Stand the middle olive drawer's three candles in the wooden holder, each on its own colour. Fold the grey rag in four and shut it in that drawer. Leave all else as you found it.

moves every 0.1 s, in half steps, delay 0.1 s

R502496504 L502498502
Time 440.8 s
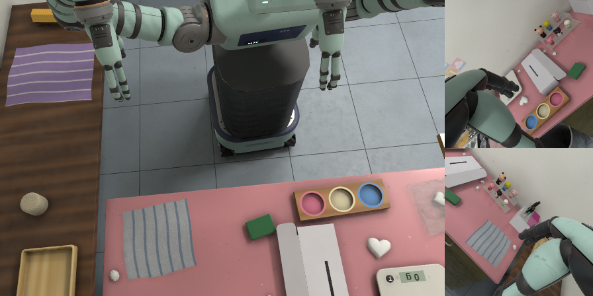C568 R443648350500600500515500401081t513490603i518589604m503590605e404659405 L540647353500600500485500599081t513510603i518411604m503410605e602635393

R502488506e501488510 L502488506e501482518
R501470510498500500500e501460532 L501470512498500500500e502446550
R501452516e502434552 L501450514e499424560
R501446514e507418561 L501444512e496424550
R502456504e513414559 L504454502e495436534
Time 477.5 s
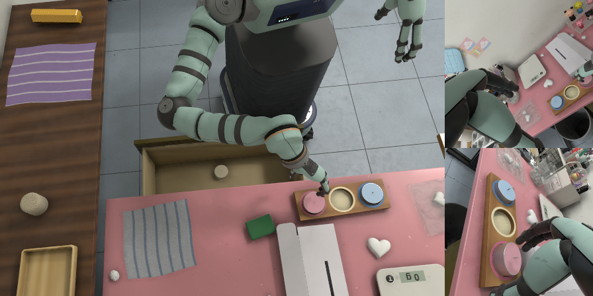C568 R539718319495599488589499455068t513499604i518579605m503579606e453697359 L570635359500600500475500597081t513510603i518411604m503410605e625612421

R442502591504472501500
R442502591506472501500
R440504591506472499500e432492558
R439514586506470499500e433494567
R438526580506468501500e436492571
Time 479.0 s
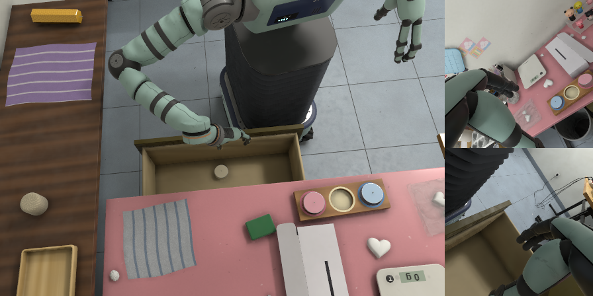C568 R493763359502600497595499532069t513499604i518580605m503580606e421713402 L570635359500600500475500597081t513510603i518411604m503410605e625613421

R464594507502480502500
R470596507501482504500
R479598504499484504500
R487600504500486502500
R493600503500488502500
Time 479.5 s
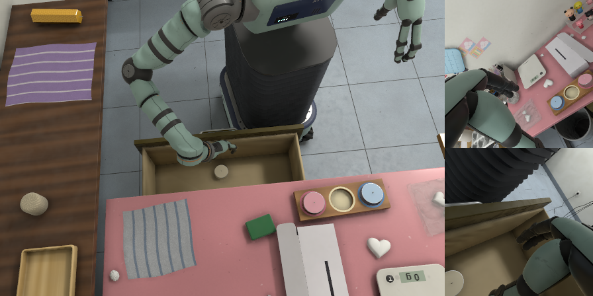C568 R484791360501600499587499549069t513499604i518580605m503580606e429727404 L570635359500600500475500597081t513510603i518411604m503410605e625613421

R500600502500492502500
R502600500499492504500
R502598498499492504500
R502578498498494502500
R500554500498496502500
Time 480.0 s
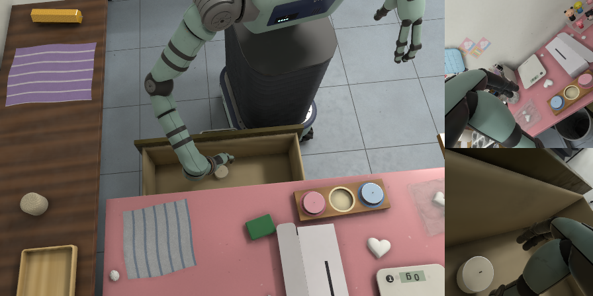C568 R484820360501600501583499556069t513499604i518580605m503580606e443740402 L570635359500600500475500597081t513510603i518411604m503410605e625613421

R500526500
hold
R502496500
hold
R500500502t500502500i500498500m501498499
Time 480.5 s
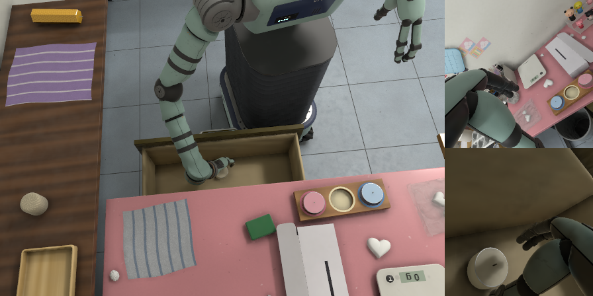C568 R484825360500600500582500557069t513499604i518580605m503580606e446742401 L570635359500600500475500597081t513510603i518411604m503410605e625613421

R499518508t500505501i500495501m501499500
R497538514500500502500t500502500i500498500m501499500
R498544510
R499538504
R502522502t500499500i500501500
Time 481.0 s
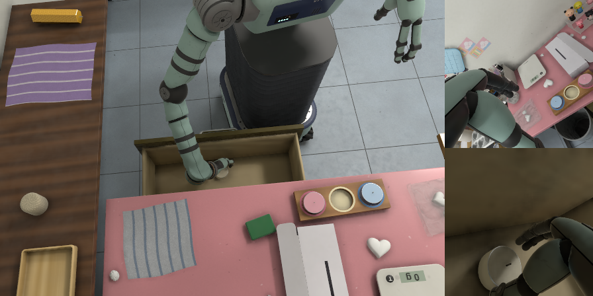C568 R483834362500600500582500557064t513501605i518577605m504579605e452745400 L570635359500600500475500597081t513510603i518411604m503410605e625613421

hold
hold
hold
Rt500503500i500496500m500497500
Rt500505500i500494500m500495500
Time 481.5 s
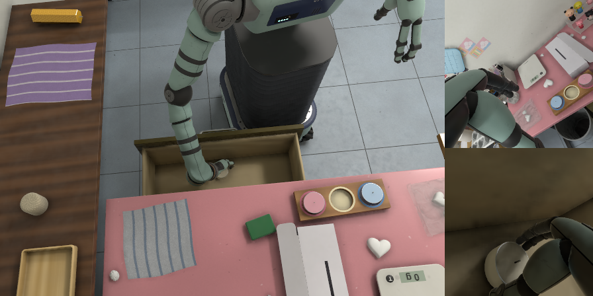C568 R483836362500600500582500557064t513501605i518577605m504578605e453746400 L570635359500600500475500597081t513510603i518411604m503410605e625613421

Ri500494500
Rt500505500i500494500m500495500
Rt500504500i500494500m500495500
Rt500504500i500494500m500495500
Rt500499500i500500501m500495500
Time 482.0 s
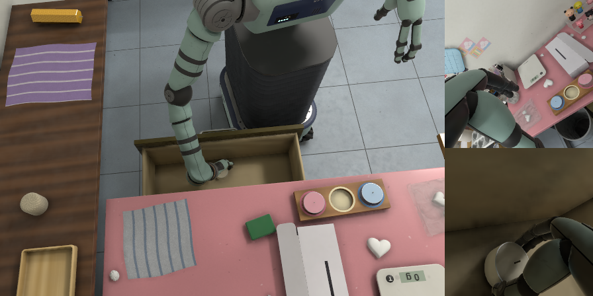C568 R483836362500600500582501557051t513506605i518570605m504570605e453746400 L570635359500600500475500597081t513510603i518411604m503410605e625613421

Ri500501500m500495500
Rt500501500i500499500m499500500
Rt500510499i500494499m500499499
Rt501518499i500489499m500497499
Rt501521498i500487499m500494499
R500490502m500493499
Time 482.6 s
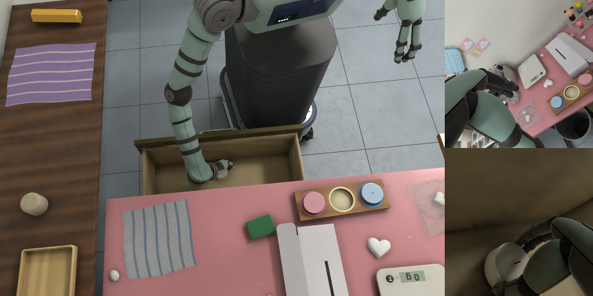C568 R483836362500600500582501557049t513508604i518569605m504569605e453746400 L570635359500600500475500597081t513510603i518411604m503410605e625613421

R500462502t501520497i499486498m500491498
R500430502
R500406502500504498500m500492499
R500394502500506498500
R501390504502510498500
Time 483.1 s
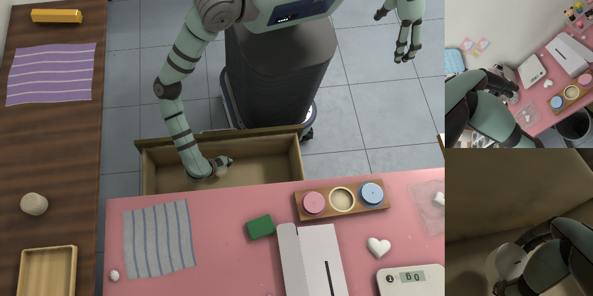C568 R483820362500600499583501556048t513508604i518568605m503568605e439738404 L570635359500600500475500597081t513510603i518411604m503410605e625613421

R502388502502512498500
R502388500500514498500e454450508
R506388501500516498500e458448506
R514388501502518498500e464446499
R522390500502520498500
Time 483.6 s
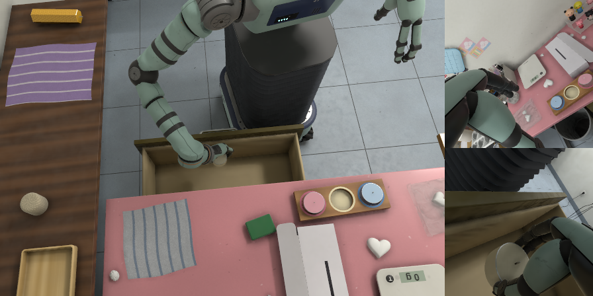C568 R484790362500600499589501545048t513508604i518568605m503568605e425723407 L570635359500600500475500597081t513510603i518411604m503410605e625612421

R533394498502524498500
R541398498502528498500
R550400495500530498500
R556402494500532498500
R560404495500534498500e500468467
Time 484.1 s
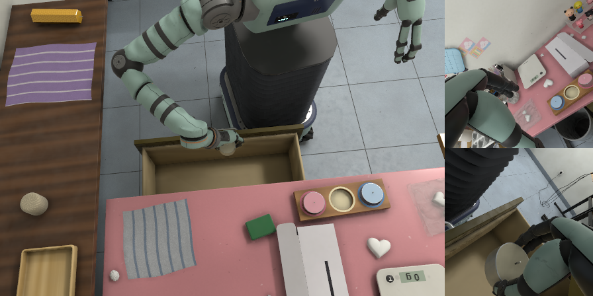C568 R495763361500600499598501521048t513508604i518568605m503568605e420709402 L570635359500600500475500597081t513510603i518411604m503410605e625612421

R560404495500534498500e505468460
R558404495500532498500e509464455
R558404495500532498500e514460448
R560406495500532498500e521460441
R561408491500534498500e531464435
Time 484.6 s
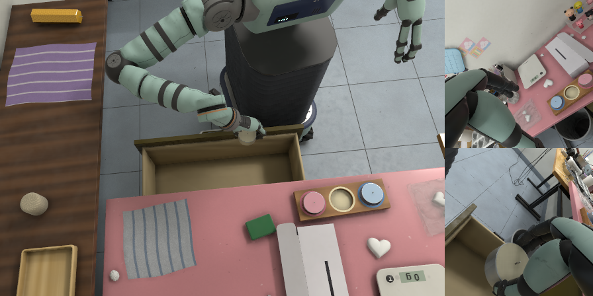C568 R511737359499600500599501490048t513508604i518568605m503568605e423698389 L570635359500600500475500597081t513510603i518411604m503410605e625613421

R565416482500536498500e544474427
R567430470500536498500e558486421
R569446456498536498500e570496420
R570464444498536500500e578504423
R572480432500536500500
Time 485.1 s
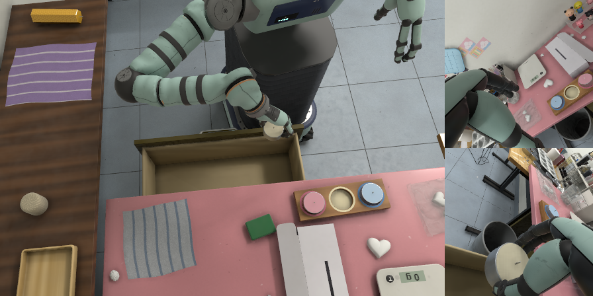C568 R529719350500600500590500457048t513508604i518568605m503568605e439693368 L570635359500600500475500597081t513510603i518411604m503410605e625613421

R571490424498538498500
R572496420498538498500
R572500420498536500500
R570502420498536500500
R570502420498536500500t500521497m501493498
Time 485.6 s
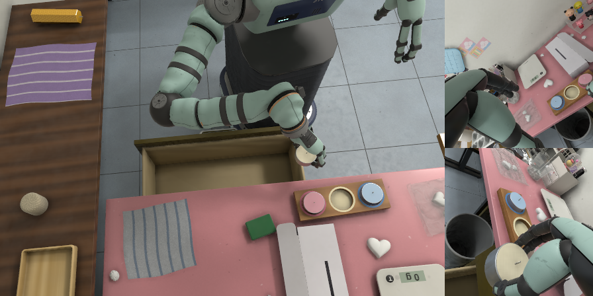C568 R549717329500600501570501429048t513508604i518568605m503568605e464694354 L570635359500600500475500597081t513510603i518411604m503410605e625613421

R570502420498536500500
R568502421496536499500
R555502435496530499500
R541500455498522500500
R521500477498512500500
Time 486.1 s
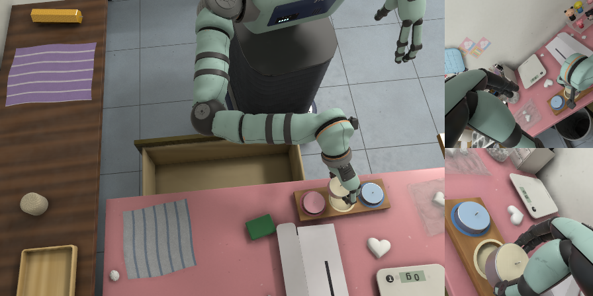C568 R566718309499600501545501411048t512508604i518568605m504568605e487691349 L570635359500600500475500597081t513510603i518411604m503410605e625612421

hold
hold
hold
hold
hold
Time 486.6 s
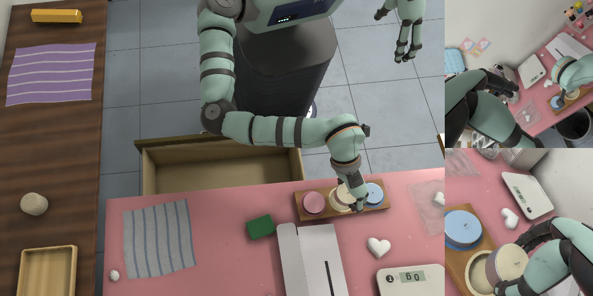C568 R568718307500600500542500409048t512508604i518568605m504568605e488692349 L570635359500600500475500597081t513510603i518411604m503410605e625612421

R500500502
hold
hold
hold
R501516504
R503534505t502521498
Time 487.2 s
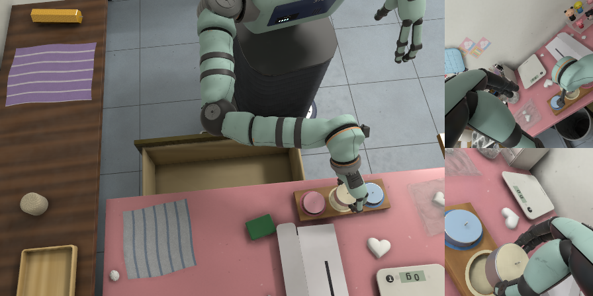C568 R568719307500600500542500409048t512508604i518568605m504568605e488693350 L570635359500600500475500597081t513510603i518411604m503410605e625612421

R504534503
R502522502
R500514502
R499510504
R501510504
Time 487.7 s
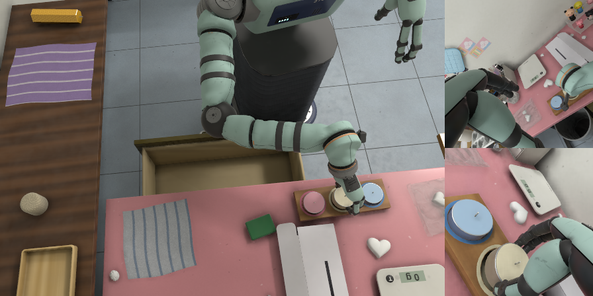C568 R568727307500600500542500409048t512508605i518568605m504568605e488697350 L570635359500600500475500597081t513510603i518411604m503410605e625612421

R502510502
R500510502
R498508502
R500502502
R500498502
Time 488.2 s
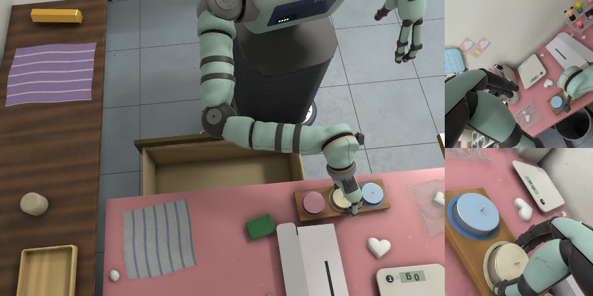C568 R568730307500600500542500409048t512507605i518568605m504568605e488698351 L570635359500600500475500597081t513510603i518411604m503410605e625612421

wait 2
Rt501511499i499493499m500496499
R500496502t500501500i500500501m500500501
Rt500499500i500501500m500501500
R500492502t500499500i500501500m500502500
R500468502t500498500i500502499m500502499
R493440503t500498500i500503500m500503500
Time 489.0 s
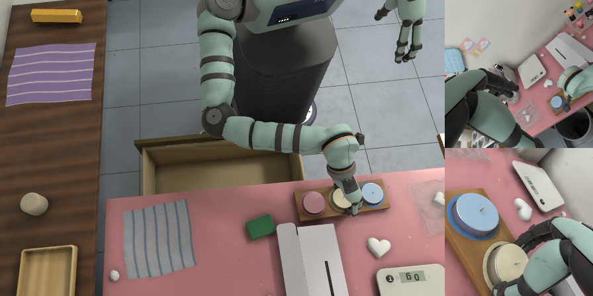C568 R568728307500600500542500409052t512505605i518570605m503570605e488697350 L570636359500600500475500597081t513510603i518411604m503410605e625613421

R470432507501498496500t500492500i500510500m500509500
R444436508501498494500t500494500
R421450508503498494500t501496500
R413464508505496495500
R426474506505496495500
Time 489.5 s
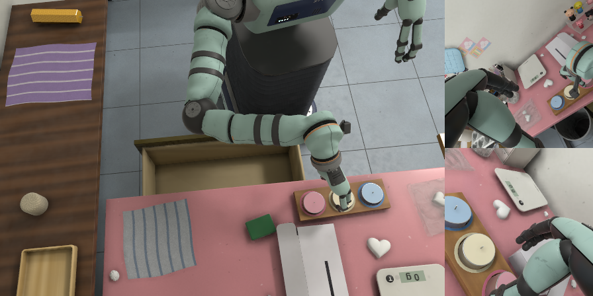C568 R553713308505600501544499410068t513499605i518580605m503579605e472691351 L570635359500600500475500597081t513510603i518411604m503410605e625613421

R446482504503498496500
R473490505
hold
R500496502
hold
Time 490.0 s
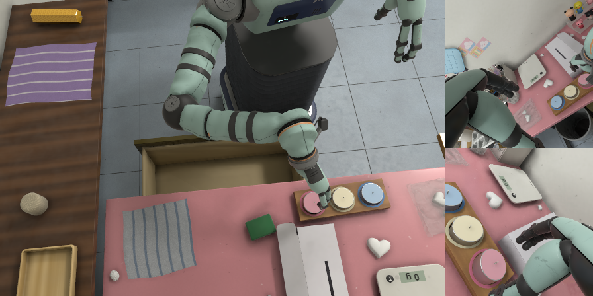C568 R545711308506600503545500411068t513499605i518580605m503579605e465690353 L570635359500600500475500597081t513510603i518411604m503410605e625613421

hold
hold
R510508500487504495500
R519518495473508493500e505540505
R523522496469510492500
R525522497467512492500
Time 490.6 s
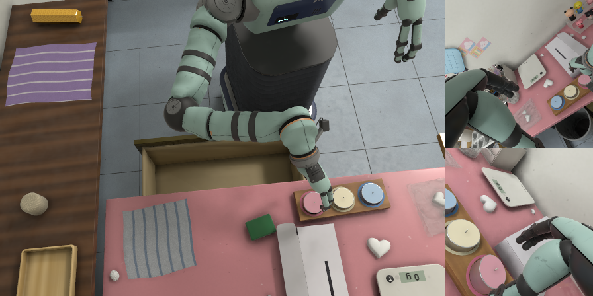C568 R549715307510599487540484410068t513499605i518580605m503579605e466696354 L570635359500600500475500597081t513510603i518411604m503410605e625612421

R523524496469512492500
R521528498471510494500
R513532498480506496500
R505532497490502498500
R501522494
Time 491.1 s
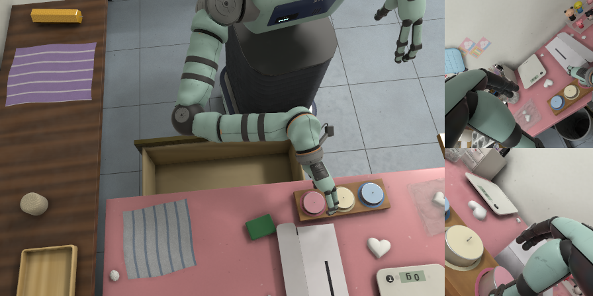C568 R553723305513593466532463413068t513499605i518580605m503579605e468706356 L570635359500600500475500597081t513510603i518411604m503410605e625612421

R499512494
R499506496
R498504498
R500502498
R500502498t499501500
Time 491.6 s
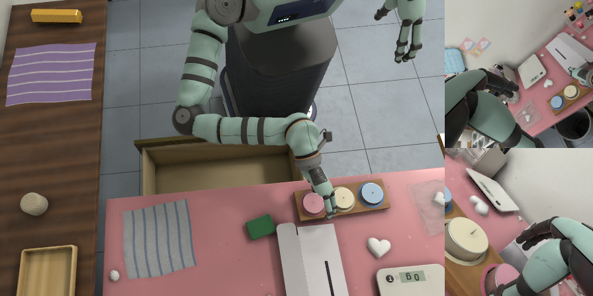C568 R553726303513593465532463413069t514498605i518580605m503579605e468707356 L570635359500600500475500597081t513510603i518411604m503410605e625612421

hold
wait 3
Rt498502500
hold
Rt498502500
hold
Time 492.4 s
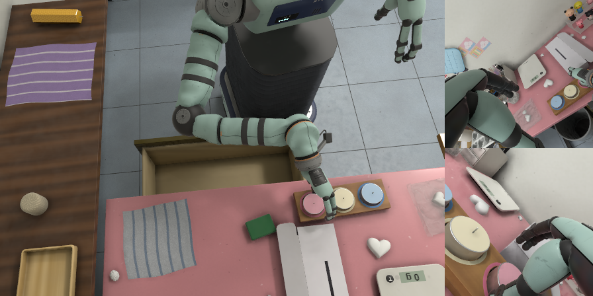C568 R553727303513593465532463413068t513499604i518580605m503579605e468708357 L570635359500600500475500597081t513510603i518411604m503410605e625612421

R500496502
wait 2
R500496508
R503494517
R505482519t500501500
R503466519t501499500
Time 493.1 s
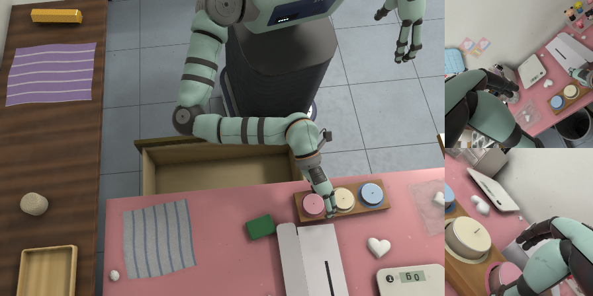C568 R553726305513593465532463413067t512500604i518580605m503579605e468708357 L570635359500600500475500597081t513510603i518411604m503410605e625612421

R497450514508498501500
R491440506516496503500
R485446503523492506500
R481454503531490508500
R481460503533490508500
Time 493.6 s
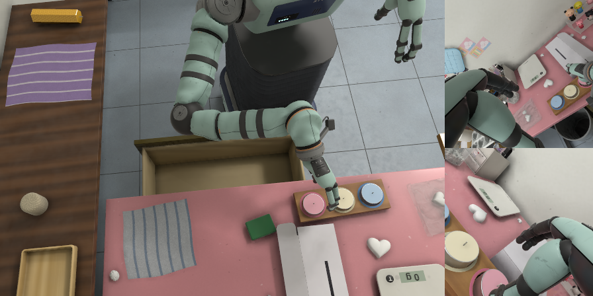C568 R551714307511597479537476410068t512499604i518580605m503579605e468697354 L570635359500600500475500597081t513510603i518411604m503410605e625612421

R481462503533490508500
R481464503531492508500
R483466503527492507500
R491478502515496505500
R498490502
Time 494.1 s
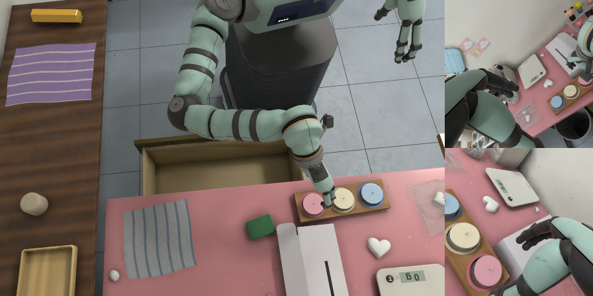C568 R546705308505600507545504411068t512499604i518580605m503579605e469687352 L570635359500600500475500597081t513510603i518411604m503410605e625612421

hold
R500496502500500500500
hold
hold
B500494495
B500482486
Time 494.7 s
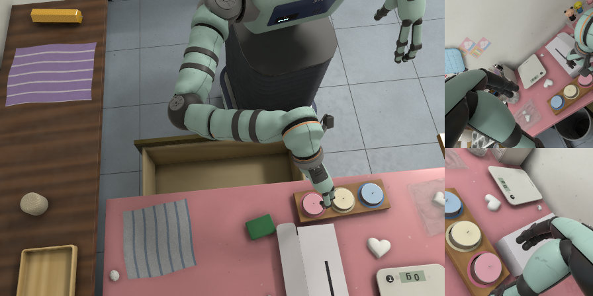C568 R545705308504600508544506411068t512499604i518580605m503579605e467687352 L569635359499600500475500597081t513510603i518411604m503410605e624612420

B499469477
B499458468
B499449461
B498443456
B497439454
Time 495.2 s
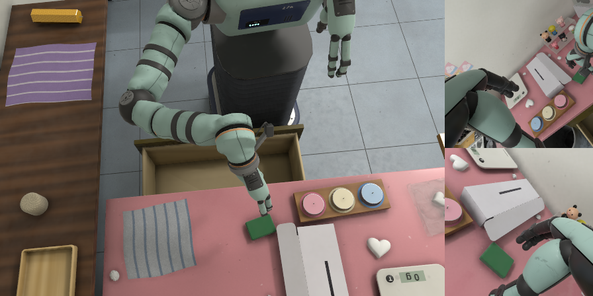C568 R499705303505600508532506406068t512499604i518580605m503579605e429687357 L530636351500600500488500599081t513510603i518411604m503410605e593612405

B497438453
B498440454
B498445457
B498452462
B499461470
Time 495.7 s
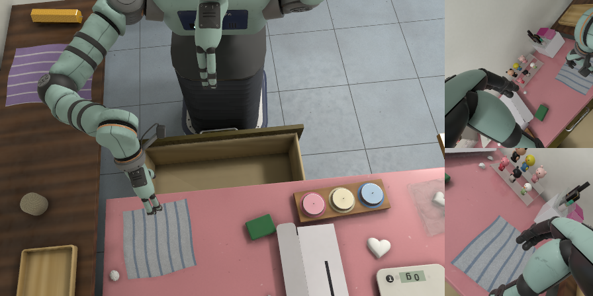C568 R440705307507600507516505401068t512499604i518580605m503579605e381687371 L478636349500600500505500600081t513510603i518411604m503410605e551612392

B500472479
B500485489
hold
hold
hold
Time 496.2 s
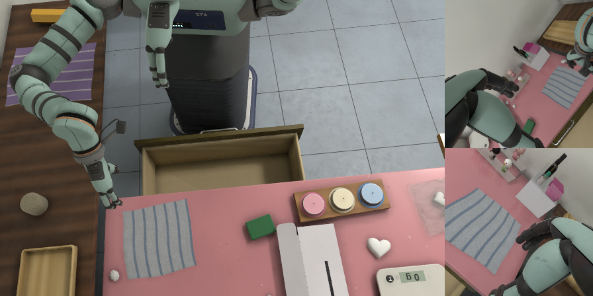C568 R427705309506600506512505401068t512499604i518580605m503579605e370687376 L468635349500600500509500600081t513510603i518411604m503410605e540613389

hold
hold
hold
hold
hold
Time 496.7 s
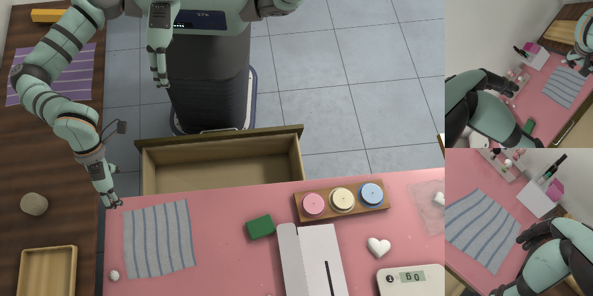C568 R427705309507600506512505401068t512499604i518580605m503579605e369687376 L467635349500600500509500600081t513510603i518411604m503410605e539612389

Re498488500
Re489462506
Re487444508
Re487440510
Re493440509
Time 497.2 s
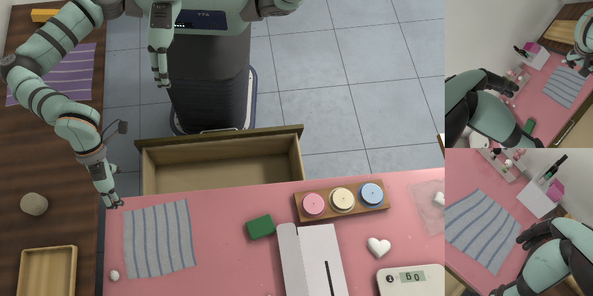C568 R427705309506600506512505401068t512499604i518580605m503579605e366676378 L467635349500600500509500600081t513510603i518411604m503410605e540612389

Re496442511
Re501448508
hold
hold
hold
